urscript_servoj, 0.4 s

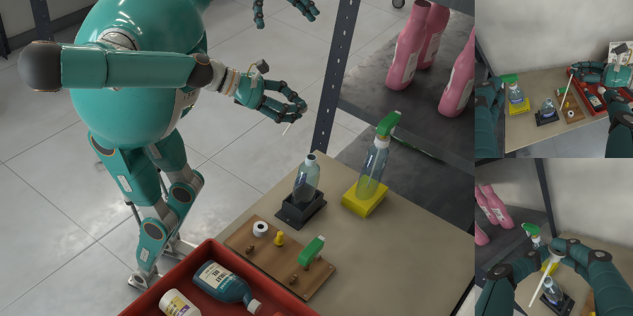R joints 10 122 16 134 -138 26 2, 506 -220 389, 87 37 -33, 35 -93 -12, 6, tips 0 -13 145, 12 5 146, -12 15 146. L joints 130 60 -59 131 -109 71 -11, 406 -46 493, 71 -55 -43, -59 -80 5, 126, tips 0 75 145, 12 -74 147, -12 -74 147. Torso joints 451. Base. Camera 723 -1152 1090, -26 69 -68, 92 40 6
servoj([0.1776, 2.1227, 0.2864, 2.3467, -2.4150, 0.4531, 0.0368]) # right
rq_move(242) # right
set_thumb([0.000, -0.013, 0.145]) # right
set_index([0.012, 0.005, 0.146]) # right
set_middle([-0.012, 0.015, 0.146]) # right
servoj([2.2608, 1.0528, -1.0384, 2.2811, -1.9101, 1.2446, -0.1878]) # left
rq_move(0) # left
set_thumb([0.000, 0.075, 0.145]) # left
set_index([0.012, -0.074, 0.147]) # left
set_middle([-0.012, -0.074, 0.147]) # left
set_torso([0.451])
set_base([0.000, 0.000, 0.0000])

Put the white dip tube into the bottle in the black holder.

servoj([-0.1826, 2.1639, 0.5854, 2.3076, -2.8670, 0.4332, 0.0249]) # right
rq_move(255) # right
set_thumb([0.000, -0.008, 0.143]) # right
set_index([0.012, 0.003, 0.145]) # right
set_middle([-0.012, 0.009, 0.144]) # right
servoj([2.2634, 1.0531, -1.0370, 2.2810, -1.9089, 1.2449, -0.1882]) # left
